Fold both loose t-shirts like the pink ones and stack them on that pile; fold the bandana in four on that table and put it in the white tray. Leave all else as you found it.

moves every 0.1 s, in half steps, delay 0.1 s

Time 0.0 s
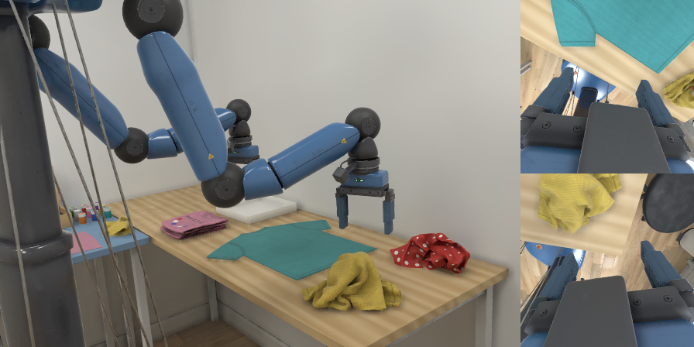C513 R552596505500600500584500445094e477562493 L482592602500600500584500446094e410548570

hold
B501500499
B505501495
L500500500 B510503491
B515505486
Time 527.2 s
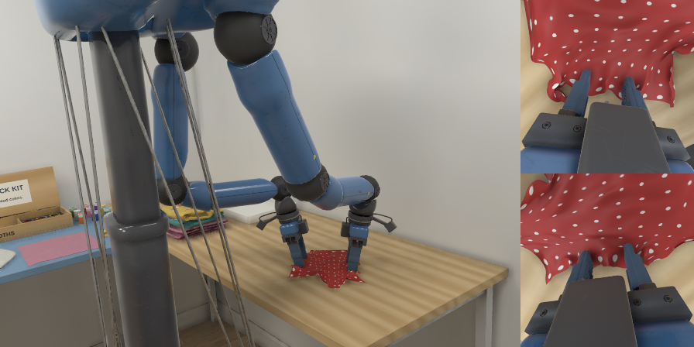C513 R555647575480598503513500599048e522567512 L521647589520598495474500403048e434578568

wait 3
R499508498499500503500
R499508498500500504500
L498504501
R499506498
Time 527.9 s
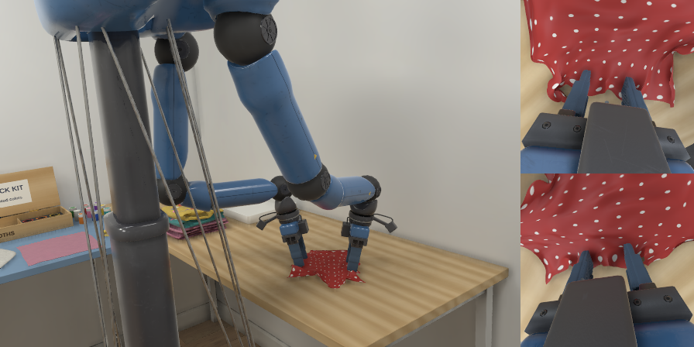C513 R555647575479598503513500599048e522566512 L521647589520598495474500403048e434578568

L498506501
R501508497
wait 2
R501508497
L497506502
hold
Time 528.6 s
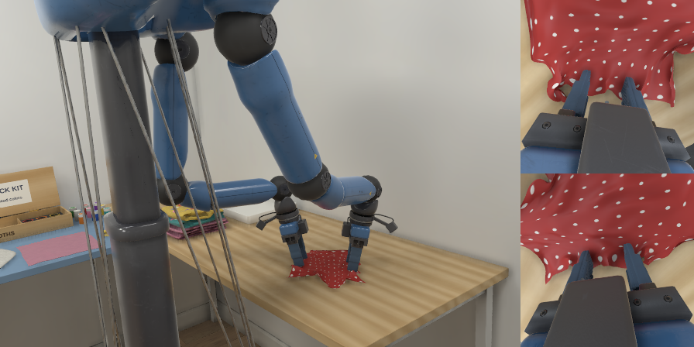C513 R556647575479598503513500599048e523566512 L521647589520598495474500403048e434578567

R501508497
hold
R501510497
L496508500
R502508496
hold
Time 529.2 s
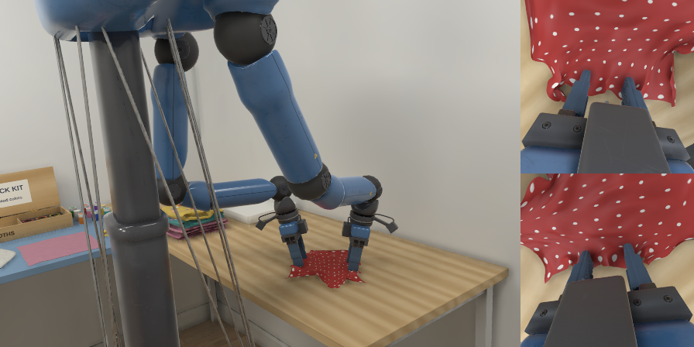C513 R556647575479598503513500599048e523566512 L520647589520598495474500403048e434578567

L497506502
R501510497
L498508501
R501508497 L498508501
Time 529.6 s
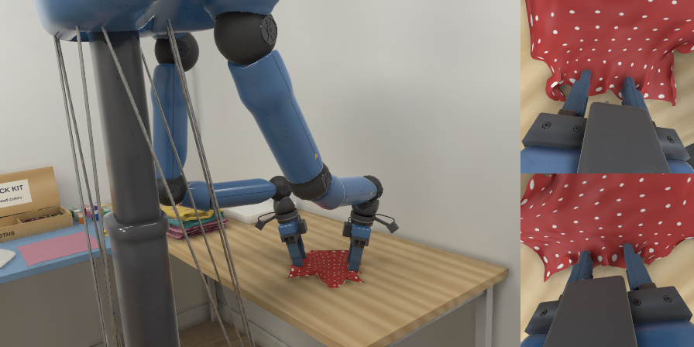C513 R556647575478598503513500599048e523566512 L520647589520598495474500403048e433578567

hold
R501510497
L497506502
R501508497
L498508501
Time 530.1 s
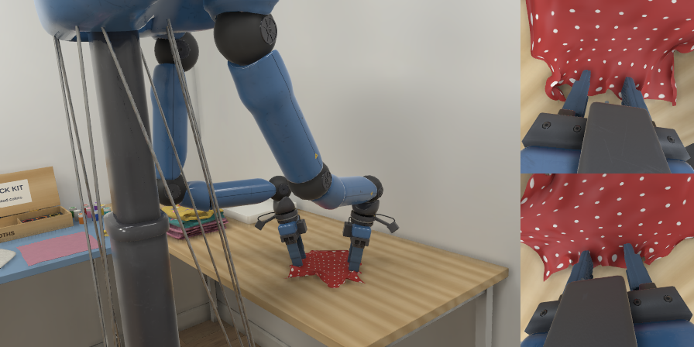C513 R556647574479598503513500599048e523566512 L520647589520598495474500403048e433578567

R502510496 L498508501
hold
L496508500
hold
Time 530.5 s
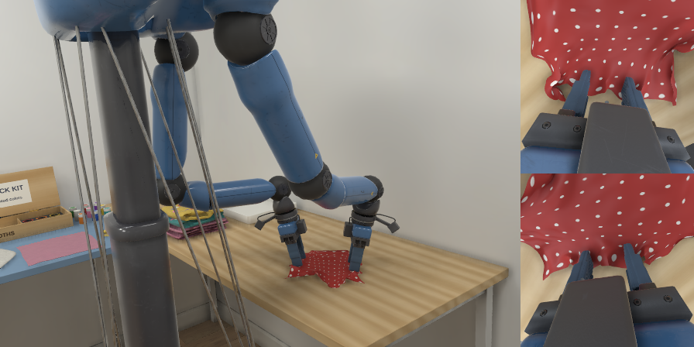C513 R557647574479598503513500599048e523566512 L519647589520598495474500403048e433578567

R501508497
hold
R502510496 L497506502
hold
L498508501
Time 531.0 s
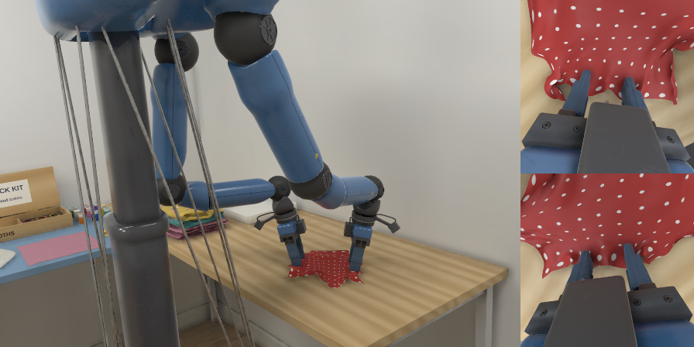C513 R557647574478598503513500599048e523566512 L519647590520598495474500403048e433578567

R501508497 L498508501
hold
L496506500
R501510497
L498508501
R502510496 L498508501
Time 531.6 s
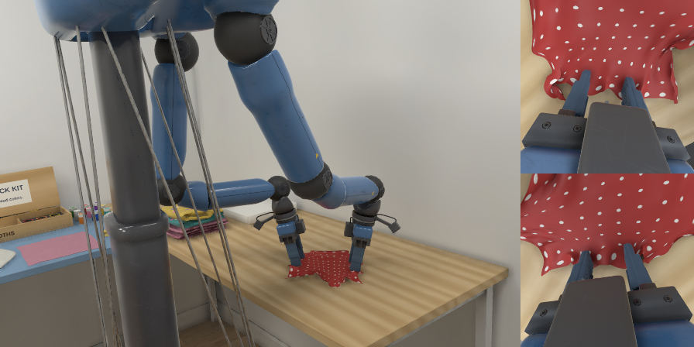C513 R557647574478598503513500599048e523566512 L519647590520598495474500403048e432578567

R502508496
hold
R501510497 L497508502
hold
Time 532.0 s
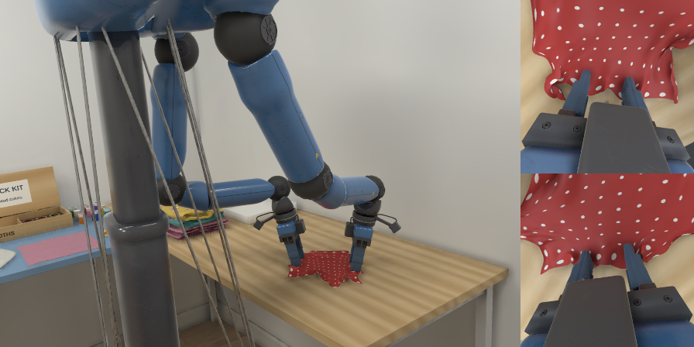C513 R558647574478598503513500599048e524566512 L519647590520598495474500403048e432578567

R502510496
hold
L496508500
R501508497
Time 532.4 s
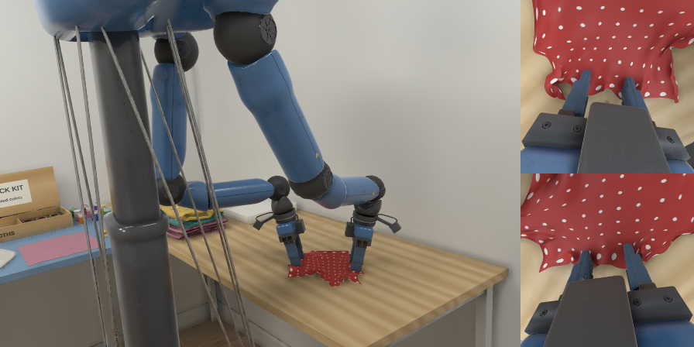C513 R558647574479598503513500599048e524566512 L518647590520598495474500403048e432578567

R502508496
hold
R501510497 L497508502
hold
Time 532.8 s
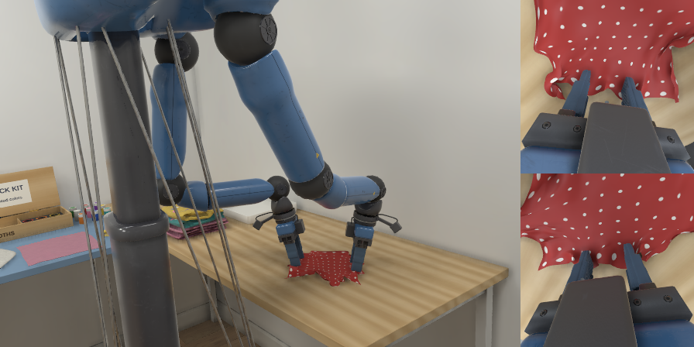C513 R558647574478598503513500599048e524566512 L518647590520598495474500403048e432578566

R501510497 L496508500
R502508496
hold
R501510497 L496508500
R501510497
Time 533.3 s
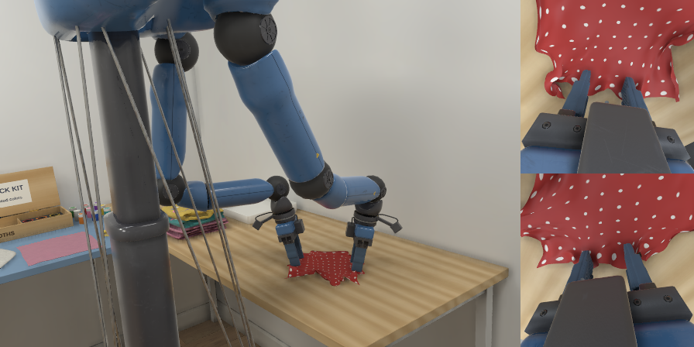C513 R558647574478598503513500599048e524566512 L518647590520598495474500403048e432578566

hold
hold
hold
R500508496500502500503 L498508501
R499508491499506498503 L498508504498506501500
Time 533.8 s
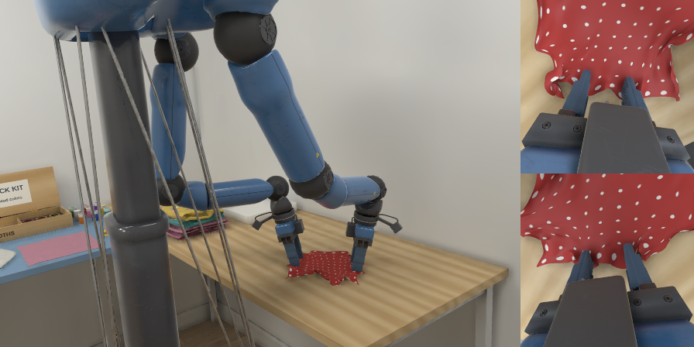C513 R558647574479598503513500599048e524566512 L518647590520598495474500403048e432578566

R497510488499510498506 L498508508499512503505
R493510481500518500500 L498508513501518502500
R490510476500522500505 L501508513500522500509
R490510476500522500500 L502508515498522501500
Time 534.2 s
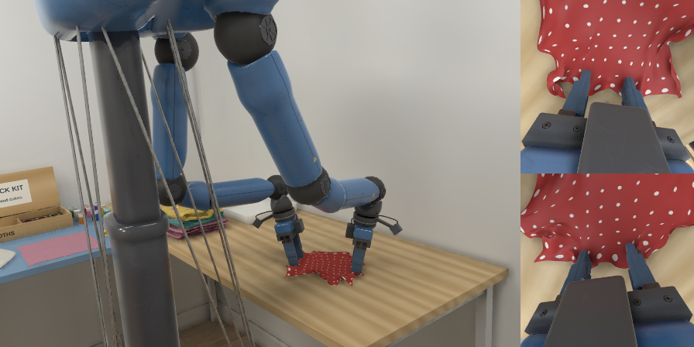C513 R558647571480598505523500597057e522568509 L518647592519598493464500407049e433578566

R488510477501524502505 L504508514498522501504
R487508478499524503500 L505508516500524500500
R486508476499524503504 L505508516501524502504
R487510478500524500500 L506508515499524503500
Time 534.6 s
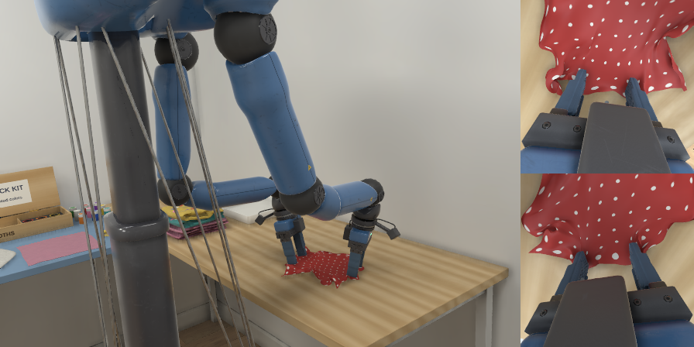C513 R556647567481598508540500592066e518572503 L519647595518598489449500414063e437579567

R487510478500524500505 L506508515500524500503
R484510477501524502500 L508508514500522500500
R484508477501524502505 L508508514498522501504
R482508478500522500500 L510508513500524500500
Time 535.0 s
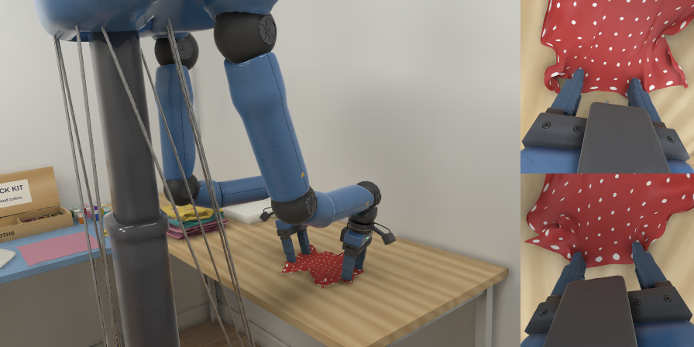C513 R553647562483598512556500583075e513575497 L520647598515598487435500424069e441579569

R482510481500522500504 L512506512500524500503
R482510481500524500500 L512506512498524501500
R480510482500524500505 L512506512500524500504
R480508482501524502500 L512508512500524500500
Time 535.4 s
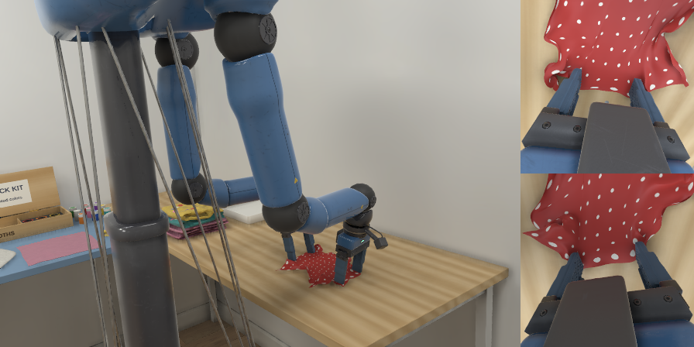C513 R550647558485598514569500572083e508577491 L523647601513598484422500437076e446579571

R480510482501522502500 L513508511501522502500
R485510486500516500500 L511508507501516502500
R488510491500510500500 L506506503498510501500
R492510495500506500500
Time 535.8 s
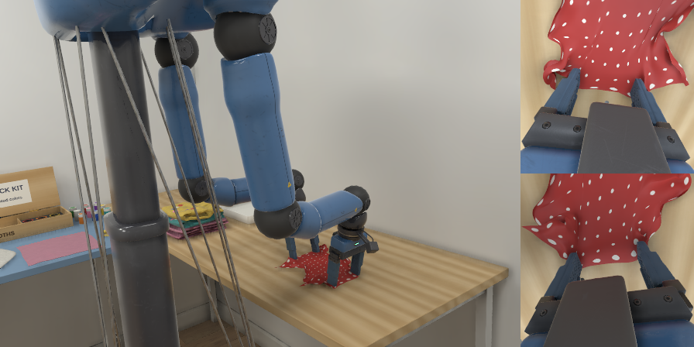C513 R546647555487598516578500562083e503578486 L525647602510598483414500449076e450579574

R496510498500502500503
R498510497500500500503 L500508500
R498510497500500500503
R499510498500500500503
R499510498
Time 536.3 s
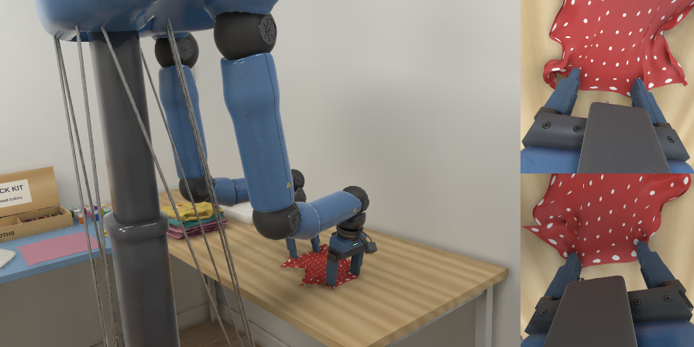C513 R546647555487598516579500561086e503578485 L525647603510598482414500450076e451579574

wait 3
R499502498 L500500500
R499494498 L500492500
R500482500500500500497 L500480500
R500470500 L498470501
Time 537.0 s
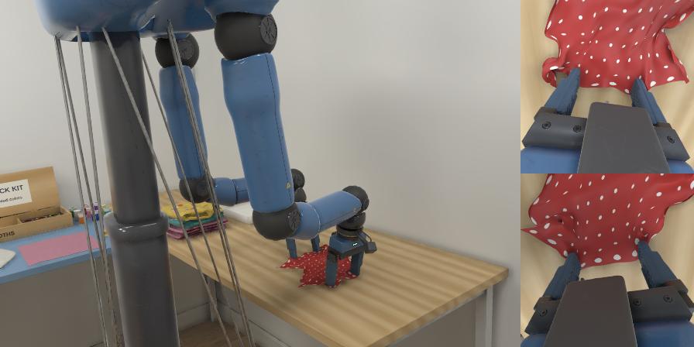C513 R546647555487598516579500561087e502579485 L525647603510598482414499450076e450579574

R502468496 L496466500
R506468494 L492468502
R508472493 L491474505
R509478492 L490478506
